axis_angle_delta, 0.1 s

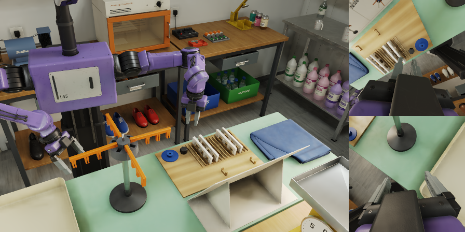R 391 -61 130, 34 44 -83, 78 -62 -1, 94. L 408 425 237, 0 -1 -100, -60 -80 0, 24. Base. Camera 1311 -13 1006, -74 29 -60, 34 94 3

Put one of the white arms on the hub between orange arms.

right position: 0.0 0.0 0.0; rotation: -0.70 -0.43 -0.56 0.1
left position: -3.8 3.8 -5.9; rotation: 0.02 0.01 1.00 30.5
base: 0.0 0.0 0.0
